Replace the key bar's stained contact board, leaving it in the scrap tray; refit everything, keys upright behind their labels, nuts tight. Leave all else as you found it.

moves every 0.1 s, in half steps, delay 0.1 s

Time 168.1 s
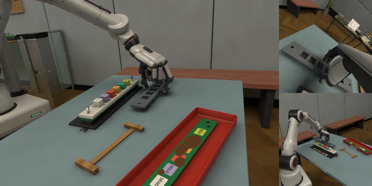C522 R513576453500600500591500458057t521526676i534604678m509604678r486557590l470556581e387467450

R498468498r500500496l501501496
R492446496r500500496
R481432491r500501496l500501497
R457426481r500501496l500501497
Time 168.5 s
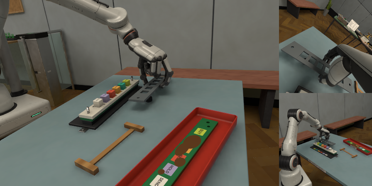C522 R511566452500600500591500458057t521526677i534604678m509604678r486557586l470557577e383464449

R432434470
R414454462r500501496l500501497
R402474458500498502500
R399492455
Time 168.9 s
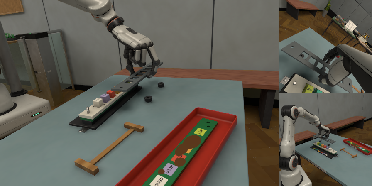C522 R494556445501600500591499459057t521526677i534604678m509604678r486558581l469558574e364455446

R399500453r499502498l500501498
R406510458
R420516463500498502500
R447524477
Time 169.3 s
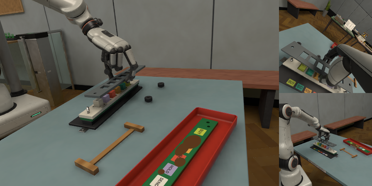C522 R473558435501600500591499460057t521526677i534604678m509604678r486560579l469559572e346452444

R475528488
R490522495
R496512498
hold
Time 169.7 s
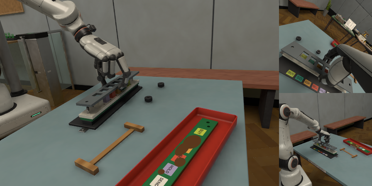C522 R471562434500600500592500460057t521526677i534604678m509604678r486560579l469559572e346451444

R498502500
hold
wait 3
R496500500
R496502500
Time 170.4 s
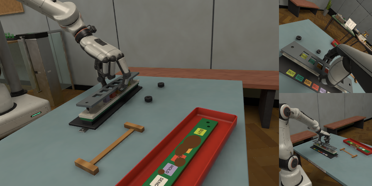C522 R471563434500600500591500460057t521526677i534604678m509604678r486560579l469559572e346452444

R498504500
R498506498
R498508498
R498506498
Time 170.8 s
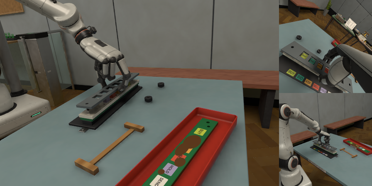C522 R471565434500600500591500460057t521526677i534604678m509604678r486560579l469559572e347452444

R498504500
R498504500
hold
hold
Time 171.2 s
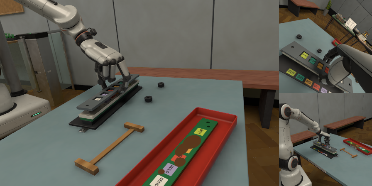C522 R471566434500600500591500460057t521526677i534604678m509604678r486560579l469559572e347452444

R498500498
hold
hold
R496498500
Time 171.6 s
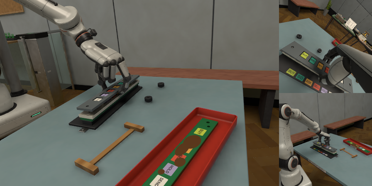C522 R471566434500600500591500460057t521526677i534604678m509604678r486560579l469559572e348452444

hold
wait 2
R498500500
R500504500
R500508498
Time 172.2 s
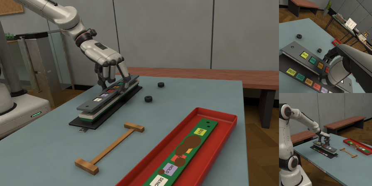C522 R471567434500600500591500460057t521526677i534604678m509604678r486560579l469559572e348452444

R498508498
R498504498
R500500500
hold
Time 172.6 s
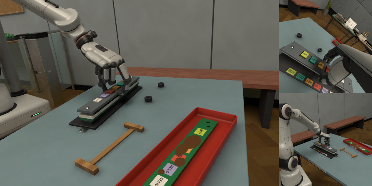C522 R471568434500600500591500460057t521525677i534604678m509604678r486560579l469559572e349452444

R496500502
R496500500
R496500498
R498500496
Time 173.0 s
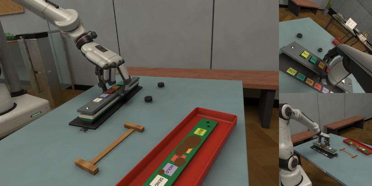C522 R471568435500600500591500460057t521525677i534604678m509604678r486560579l469559572e349452444

hold
R500502500t500510498i500494499r500501500
R498504500t500505500i500497500m500498500
R498504500t500499500i500501500m500501500r500499500
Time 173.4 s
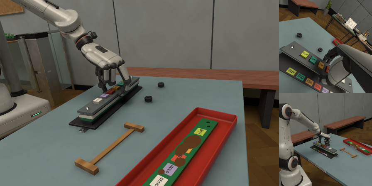C522 R471569434500600500591500460057t521525677i534604678m509604678r486560579l469559572e349452444

Rt500499500r500499500
R498500500t500499500i500502500m500502500
Rt500498500i500502500m500502500
Rt500496500i500504500m500504500
R498498498t500493500i500509500m500508500r500500505l501497503
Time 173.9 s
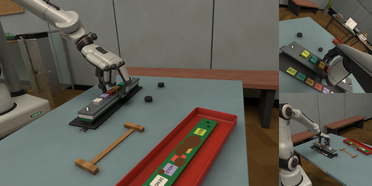C522 R471570434500600500591500460062t521523677i534606678m509606678r486559580l469559572e350452444

Rt500496500r500499505l501497508
Rm500505500r500498510l500498506
Rl500501506
R498488500r500500505l501499505
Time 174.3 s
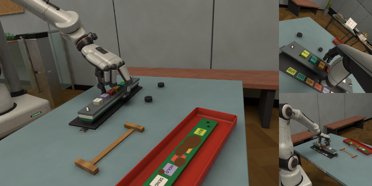C522 R471570434500600500591500460075t521518677i534614678m509614678r486558587l469556578e350452444

R498476500r500500503l501499505
R502460502r500500503l501499504
R506448504
R521454517r500500502
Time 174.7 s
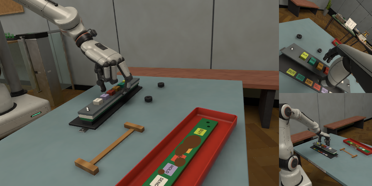C522 R471564435500600500591500460075t521518677i534615678m509614678r486557592l470556584e346452444

R540472531
R542490533
R533496524
R517498513
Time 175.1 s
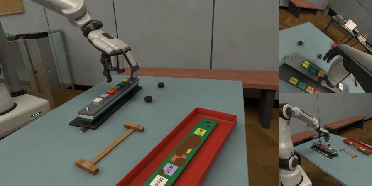C522 R479558441500600500591500460075t521518677i534615678m509614678r486557594l470556585e353452445

hold
R498498500
hold
hold
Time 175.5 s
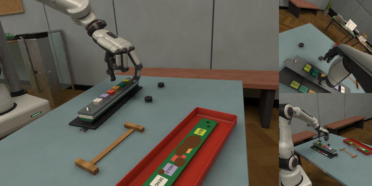C522 R481558442500600500591500460075t521518677i534615678m509614678r486557594l470556585e353453445

Rt500499500i499503501m500498499
Rt500490501i496513502m498478489
Rt500478501i493524501m498458467
Rt501474500i491523499m500454442
Rt500476497i491520496m501470442
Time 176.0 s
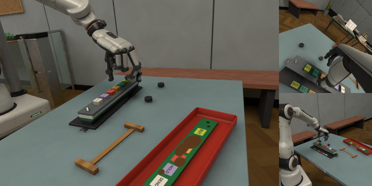C522 R481558442500600500591500460086t521498678i527638680m507573644r486557594l470556585e353453445

Rm502488467
Rm501496488
Rm500500494
Rt501501500i500498500m500501495
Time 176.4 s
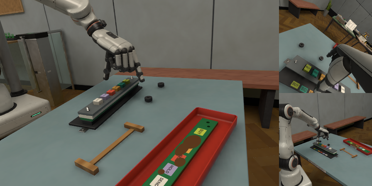C522 R481558442500600500591500460097t521484675i521646677m509560609r486557594l470556585e353453445

R508498506t500506501i500492501
R521498517t500511502i500488501
R544500533t500515501i500493499
R563500550t500513500i500496498
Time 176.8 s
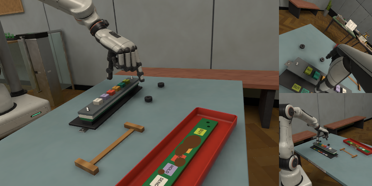C522 R486558446500600500591500460080t521495677i521632679m509562606r486557594l470556585e359454446

R576500561t500510500i500495499
R584500565500500498500t500510500i500490500
R586504566t500512500i500489500
R584508565t500511500i500489500
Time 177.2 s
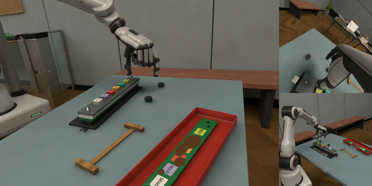C522 R507560462499600500591501459058t521512677i522621678m509562606r486557594l470556585e376460451

R576522561t500510500i500489500
R569540554t500510500i500489500
R548548535t500509500i500488500
R523546517t500509500i500488500
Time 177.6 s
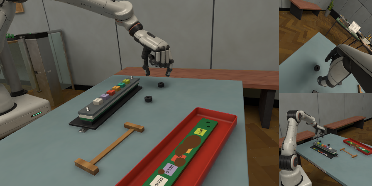C522 R520569472499600500591501460040t521523677i522607678m509562606r486557594l470556585e392471457

R506530504t500509500i500494500
R498516500t500510500i500494500
Rt500501499i500496499m500500499
R498500498t500499500i500498500m500501500
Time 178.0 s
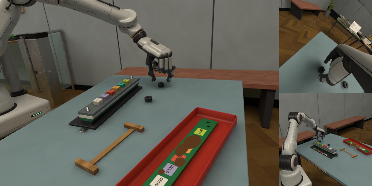C522 R521573473500600500591500460028t521531676i522600678m509562605r486557594l470556585e393472458

R498498498t500499500
Rt500505500i500496500m500500499r500500499l500500499
Rt500501500i499499500m500500501r499500500l500499500
Rt500501500i499499500
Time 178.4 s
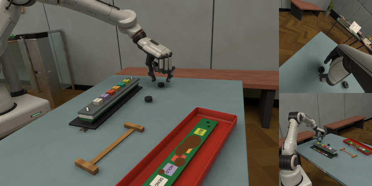C522 R521573473500600500591500460027t521532677i521599678m509562605r486557593l470555585e393472458

Rt500501500m500500501r500500501
Rt500502500l501500500
R498498500
R498506500
R496516498i500498500
R496522498t500505500i500494500
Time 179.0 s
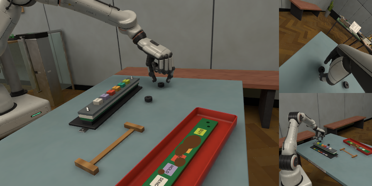C522 R521575473500600500591500460026t522533677i521599678m509562605r486557594l470555585e394473458

R498522498
R498516500i500493500
Rt500504500i500493500
R496498500t499504500i500493500
